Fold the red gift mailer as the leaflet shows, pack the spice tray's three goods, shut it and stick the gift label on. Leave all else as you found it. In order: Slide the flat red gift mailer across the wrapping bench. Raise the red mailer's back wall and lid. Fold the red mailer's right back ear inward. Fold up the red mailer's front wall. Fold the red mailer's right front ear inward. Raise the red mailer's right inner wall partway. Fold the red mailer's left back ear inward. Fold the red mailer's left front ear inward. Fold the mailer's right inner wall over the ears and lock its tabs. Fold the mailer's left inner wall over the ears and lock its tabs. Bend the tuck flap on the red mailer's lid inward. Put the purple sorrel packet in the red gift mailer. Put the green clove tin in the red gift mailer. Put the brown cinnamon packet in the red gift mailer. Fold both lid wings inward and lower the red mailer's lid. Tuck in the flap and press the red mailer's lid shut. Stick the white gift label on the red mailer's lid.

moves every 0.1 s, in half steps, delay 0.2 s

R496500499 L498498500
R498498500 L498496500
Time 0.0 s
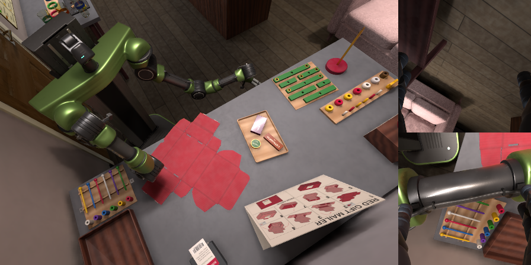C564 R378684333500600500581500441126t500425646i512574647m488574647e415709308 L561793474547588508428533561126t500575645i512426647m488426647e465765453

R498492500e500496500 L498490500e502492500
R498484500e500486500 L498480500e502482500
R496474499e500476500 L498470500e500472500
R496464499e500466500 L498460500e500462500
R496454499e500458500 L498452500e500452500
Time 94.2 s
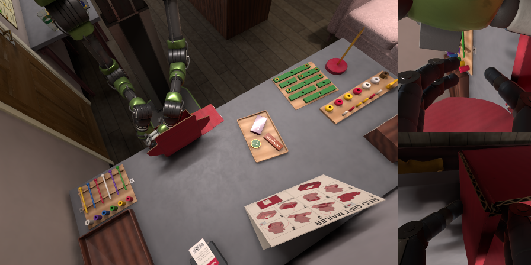C564 R409748355530594486580483558003t500492643i512512645m488512646e356703442 L411722341424539448542591508031t500534649i512486647m488486647e448692455

L561488550499496506500t500485498
Rm500483492 L562500553499494506500t500492498
Rt500508496i500492497m500491496 L567502558499492506500
Rt500500499i500499500m500499500 L573504561499492506500
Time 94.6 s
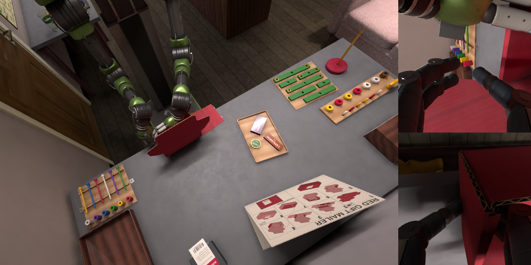C564 R409748355530594486580483558003t500491643i512513646m488512646e355703442 L421718349423536447539592507014t500518647i512486647m488486647e451695461

Rt500499500i500501500m500501500 L572504565498490508500
Rt500498500i500503500m500503500 L574506565498490508500
R500484502503498495500t500497500i500504500m500504500 L574506565498490508500
R498458502509496486500t500491501i500509500m500509500 L574504564499492506500
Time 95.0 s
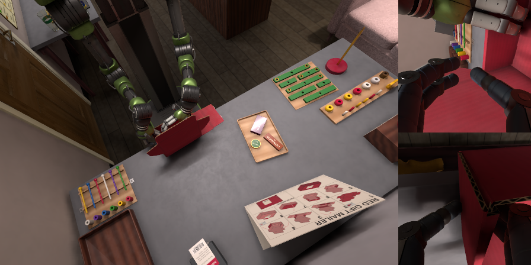C564 R409748355530594486580483558007t500489643i512514646m488513647e355703442 L432718358425533443535593508012t500516645i512486647m488486647e454699471

R498432500513496476500t500488501m500508500 L574504564499492506500t500508500i500492500m500492500
R496414499517494471500t500491501i500505500 L572504565499490506500t500516500i500483500m500483500
R496408499519494467500t500495501 L571506567498490508500
R494404499520494465500t500498501 L569506568496490507500
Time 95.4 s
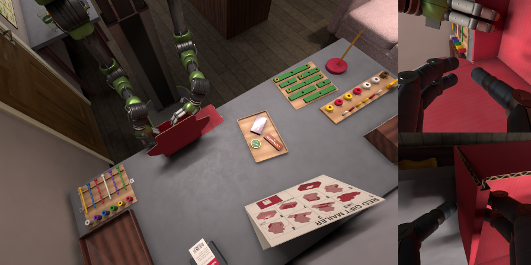C564 R409744355536593489578477558021t500482644i512521646m488520646e356703442 L442719366426531440532594509015t500517645i512485647m488485647e455701480

R506418501516494475500t500490501i500509501m500509500 L566506570496490507500
R525440508508496493500t500483500i500517500m500517500 L562508573499490506500i500499500m500499500
R552462514501496513500t500476500i500524500m500524500 L559510577499490506500
R575476521495496530500i500519500 L556510580499492506500
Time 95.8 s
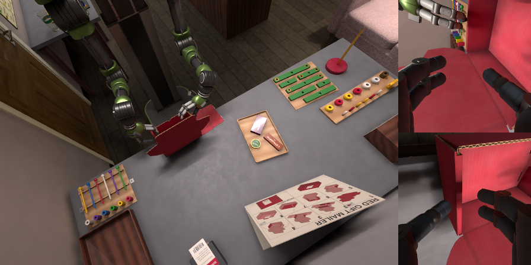C564 R409730355551586499571458557031t500475645i512524646m488524646e357703438 L453720376429527435528596509044t500531646i512470647m488470647e454702489

R593486525491496539500 L556510580498492508500
R601494526488496544500 L554510582498492508500
R593518525486498546500 L554512582498490508500
R572550518486498546500 L551514583499490506500
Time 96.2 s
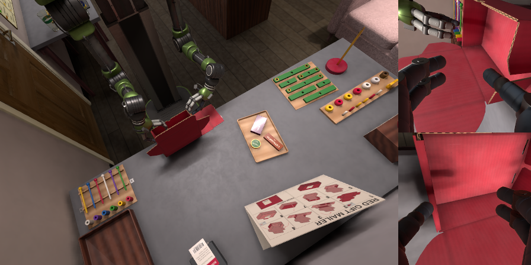C564 R420725358539592499575469559078t500452646i512547647m488547647e362702433 L463722389431524431524597510045t500531645i512470647m488470647e451703497

R546580512489498543500 L547518584499490506500
R525598506490498535500 L538522586499490506500
R512602503492498525500 L528526584497492505500
R506596501 L519528580497492505500
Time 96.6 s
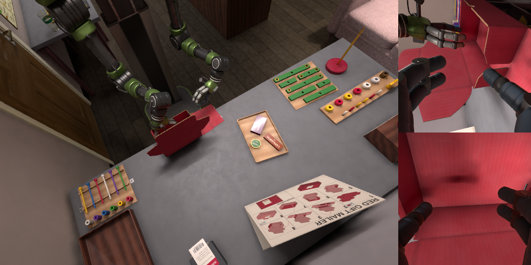C564 R431733360516599493579492561079t500451645i512548647m488547646e372700429 L471724401434521428520598510045t500531645i512470647m488470647e447703503

R502582500 L513528570499494506500
R502568500 L507526559501498506500
R500548500 L505520544501502504500
R500530500 L500512527502504502500
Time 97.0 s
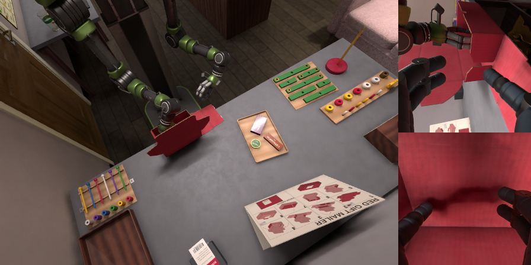C564 R432747360507599491579500562079t500451645i512548647m488547646e374699429 L475728413437518425516598510045t500531645i512470647m488470647e440702507

hold
hold
hold
Ri500502502
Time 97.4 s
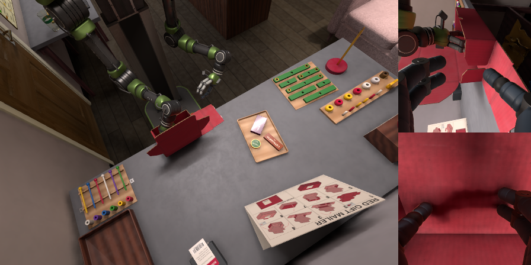C564 R433749360508599491578499562079t500451645i512547645m488547646e374699429 L475730418435517426515598510045t500531645i512470647m488470647e438702507

hold
hold
Ri500502503
L501500496
Ri500503503
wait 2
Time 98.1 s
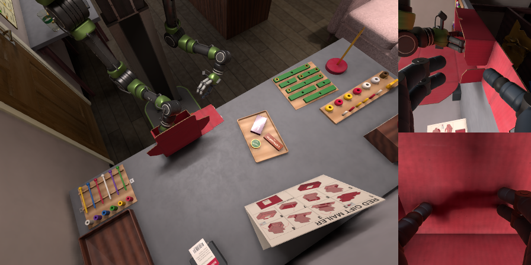C564 R433749360509599492578498562079t500451645i512547646m488547646e374699429 L475730418435518426515598510045t500531645i512470647m488470647e438702507

R498520500t500499501
Ri500504502
hold
L500502500
L500518508502504500500
Ri500505502 L498540518502508502500
L498568528500510508500
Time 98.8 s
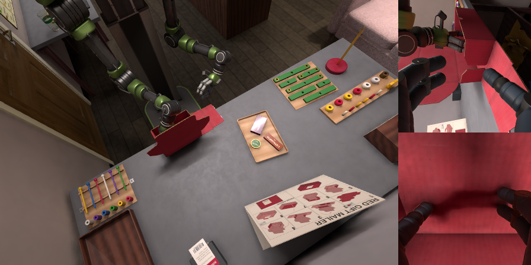C564 R432749360509599492578498562079t500451646i512547647m488547646e374699429 L475730418435518426515598510045t500531645i512470647m488470647e439702507

L497590532497508512500
L499608531493500515500
Ri500506501 L501616523488492516500
L504622517486480515500
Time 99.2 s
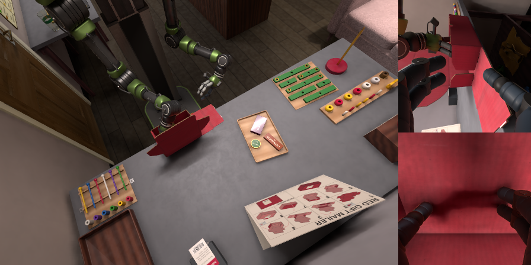C564 R432749360509599492578498562079t500451646i512547647m488547646e374699429 L474740422431514429511599509045t500531645i512470647m488470647e439702506

Rt500498500 L506622511487472513500
L509622506490464510500
L513616497493460505500
Rt500498499i500507501 L522592476497468503500
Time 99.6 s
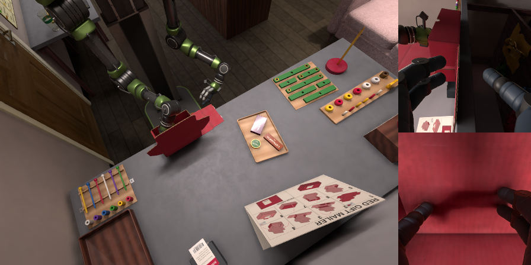C564 R432749360509599492578498562079t500451646i512547647m488547646e374699429 L475758425437503422502600502045t500531645i512470647m488470647e441703504

L530564456
L533534444
Rt500498500i500507501 L531508445
L525460462502502498500
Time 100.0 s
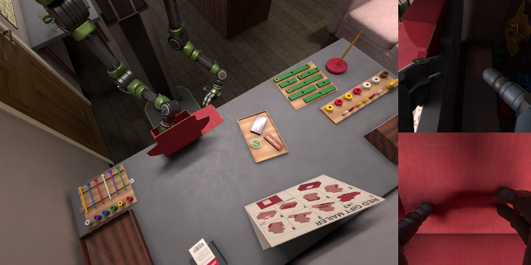C564 R432749360509599492578498562079t500451645i512548647m488547646e374699429 L479772421450499413499600499045t500531645i512470647m488470647e444703502

L518414482505508497500
L512388492508518492500
L505384497513526487500
L497388493516534481500
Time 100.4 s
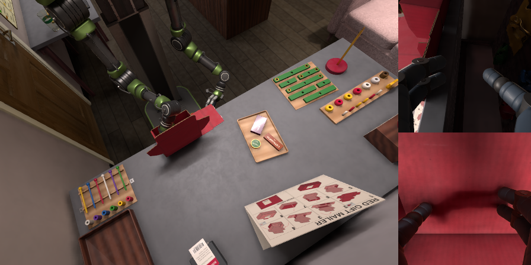C564 R432749360509599492578498562079t500451645i512547646m488547646e374699429 L483766415449501414500600501045t500531645i512470647m488470647e448703500

Rt500498501 L490392488519538478500
Ri500508501 L478396481518540475500m500499500
L469400473515542477500t500503500i500497500m500496500
L466412460510544475500m500495500
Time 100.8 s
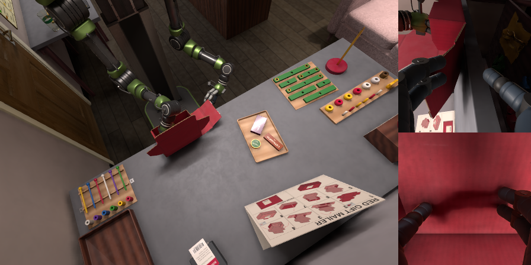C564 R432749360509599492578498562079t500451645i512548646m488547646e374699429 L482751415438512423509599508044t500531645i512470647m488471647e446703502

L467424448505544477500t500503500i500497500m500493500
L469440436498542481500t500503500i500497500m500492500
Rt500498500 L469450426491536486500t500504500i500496500m500492500
L464460420486522491500t500505500i500495500m500491499
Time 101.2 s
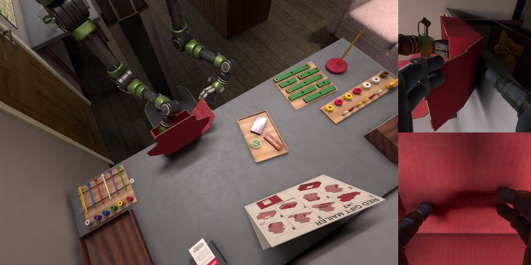C564 R432749360509599492578498562079t500451646i512547646m488547646e374699429 L477736409423527441526596510050t500534645i512467647m488467647e450703499

L459468419481508492500m500492499
Ri500509501 L450476421481498494500t500502500
L446482431481494494500m500496500
L450488450490494490500m500499501
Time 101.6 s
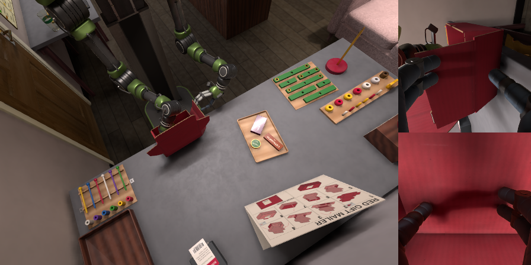C564 R432749360509599492578498562079t500451646i512547646m488547646e374699429 L471730398419528449532595500061t500539645i512463647m488459646e456703492

L457494470500492484500m500500501
L464496486509492477500m500504501
L467498493514492474500m500505500
L471500494517490469500m500504500
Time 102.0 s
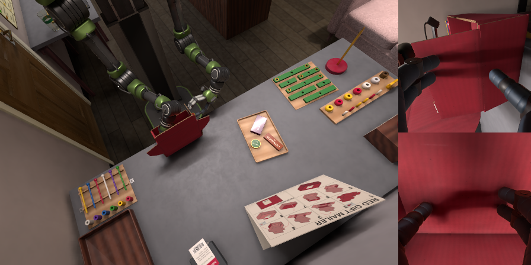C564 R432749360509599492578498562079t500451646i512548646m488547646e374699429 L464728390422530445538592496062t500539645i512462647m488457646e454703493

L475504492520490465500
Rt500498499 L478506489523488462500
L480508487523488460500
Ri500510500 L485510486523488462500i500501500
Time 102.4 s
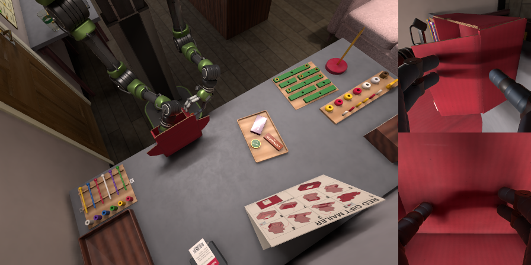C564 R432749360509599492578498562079t500451646i512548646m488547646e374699429 L460728389431547445552585507061t500539645i512461647m488461646e452703494

R500518502i500510501 L487514487520490464500i500502500
R500506502 L488516489520490465500
R500490502t500498501i500509501 L490518490519490467500t500497500i500505500m500503500
R500476502t500499501 L492520492519490469500t500494500m500505500
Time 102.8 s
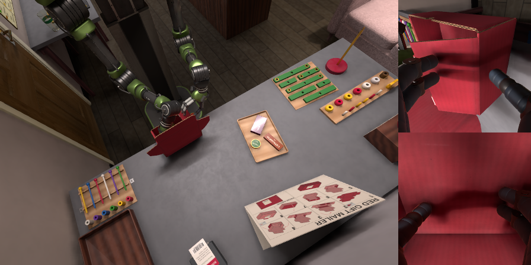C564 R432749360509599492578498562080t500451645i512548646m488547646e374699429 L458730388445565448567572519061t500539645i512460647m488461647e452703493

R500462502498500502500t500506500i500499500m500496500 L493520492516492473500t500484497i500512498m500512498
R496452499501500494500t500512500i500492499m500488500 L493522496516492475500t500476493i500520496m500519496
R491448496507500485500t500512500i500490499m500488500 L492524498514494474500t500482495i500518497m500515497
R484444490516500475500t500512500i500489500m500488500 L494528499514494474500t500508502i500502501m500497501
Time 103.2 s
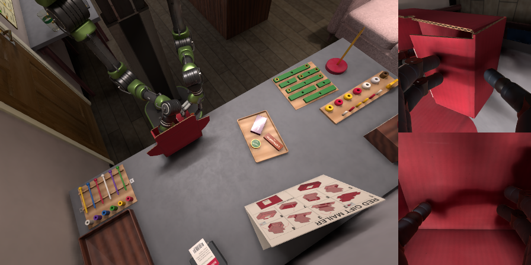C564 R433746360508599491578499562080t500452645i512553647m488546646e374699429 L457733386459578453576558529045t500529644i512464646m488469646e451703490

R481436485522500466500t500512500i500488500m500488500 L497530497513494476500t500508504m500495503
R482430482525500460500t500512500i500488500m500488500 L498532498513494476500t500512505i500499502m500494503
R483426482526500459500t500512500i500488500m500488500 L498534498513492476500t500500502i500499501m500501501
R496426489526500457500t500512500i500488500m500488500 L498536498517492469500t500495499i500505499m500503499
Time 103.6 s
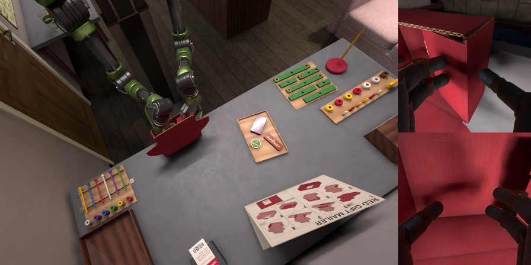C564 R431738358521598499577484561051t500467645i512540647m488531647e372700428 L457737386470586458581546536039t500527645i512469646m488473646e451702487

R511432498526498457500t500512500i500488500m500488500 L498540498522490464500i500505499
R531446509528498457500t500505500i500488500m500495500 L500540500525488460500
R547464519528498457500t500505500i500488500m500495500 L500536500523488462500i500504500m500502500
R558480527528500457500t500503499i500498499m500497499 L502524500514492472500t500496499i500505500m500504500
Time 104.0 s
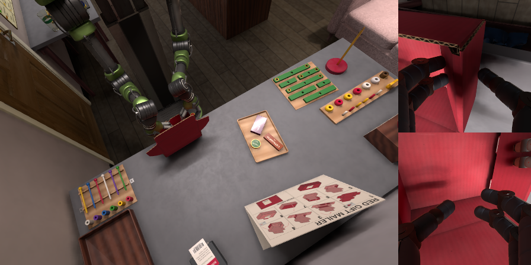C564 R431727357542590512571459558023t500481646i512526647m488517647e370699425 L457743385486593465586529543035t500524644i512471646m488474646e450702483

R565490531528500457500t500514495i500493497m500489496 L505514503505496485500t500496499i500505500m500505500
R566496533526500457500t500501500i500497500m500499500 L507506506497500493500t500495499i500505499m500506499
R566498535526500459500t500507497i500491498m500494498 L507504506t500494499i500506499m500506499
R563500532522500464500t500495503i500501502m500504502 L507502506494502501500t500494499i500506499m500507499
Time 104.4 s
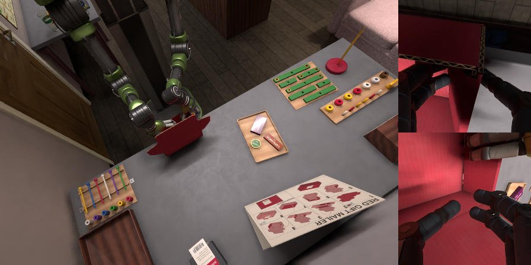C564 R440723361561575525558436550008t500489643i512518645m488510645e370699422 L458746385501596472587513548029t500522644i512474646m488477646e448701478

R559498531519500471500t500500501i500500501m500500501 L507502506493502503500t500494499i500507499m500508499
R550498525t500495502i500500501m500504501 L507500506493502503500t500493498i500507499m500508498
R540498521m500503501 L507500506493500503500t500492498i500508499m500509498
R527498516 Lt500491497i500508498m500510497
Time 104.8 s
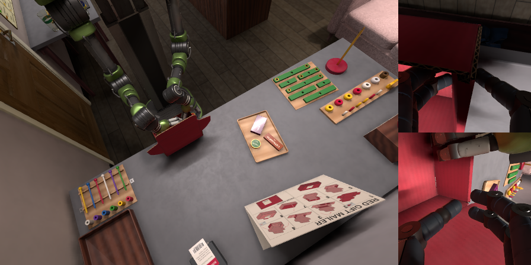C564 R450723366573559533545421542009t500488645i512516646m488512646e369699423 L459747386501595469587515547023t500518643i512477645m488479646e448701480

R514500509500500498500 L503500503t500490497i500509498m500511497
L502500502498500500500t500490497i500510498m500511497
Lt500489496i500510497m500512496
Lt500488496i500511497m500513496
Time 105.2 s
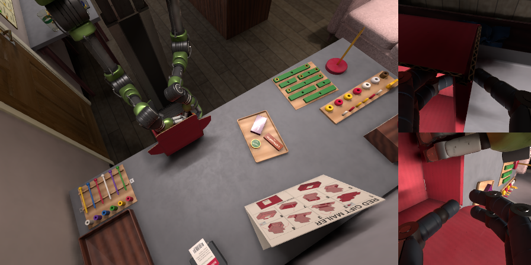C564 R454723368575557534543419540012t500485645i512514646m488514647e370699423 L460747386500594467587517547020t500517643i512479646m488480646e449702482

hold
R500498502 Lt500486495i500512496m500514495
Lt500485495i500513496m500515495
hold
R499496504 Lt500484494i500515495m500516494
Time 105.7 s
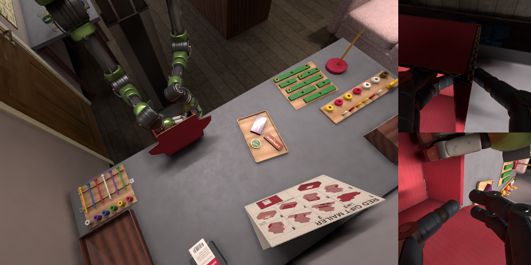C564 R454723368575557534543419540012t500485645i512514646m488514647e370699423 L460747386500594466587517546020t500517643i512479646m488481646e449702483

hold
Lt500483492i500516494m500518493
hold
Lt500481492i500517494m500519493
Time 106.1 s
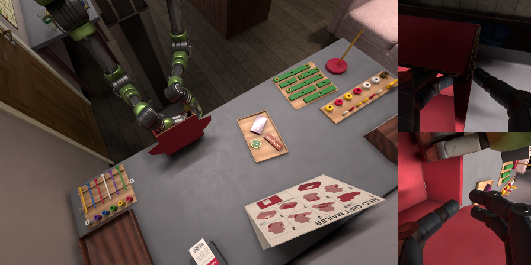C564 R454722368575557534543419540012t500485645i512514646m488514647e370699423 L460747386500594466587517546019t500516644i512479646m488481646e449702483

hold
Lt500480491i500518494m500520492
hold
Lt500484493i500514495m500515494
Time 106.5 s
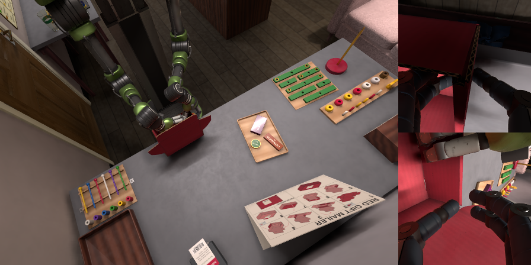C564 R454722368575557534543419540012t500485645i512514646m488514647e370699423 L460747386500594466587517546018t500516643i512480646m488482646e449702483

L498502500t500495498i500503499m500504499
L494502499t500502500i500496501m500497501
L493502496t500504500i500495501m500495501
L491504496i500495501
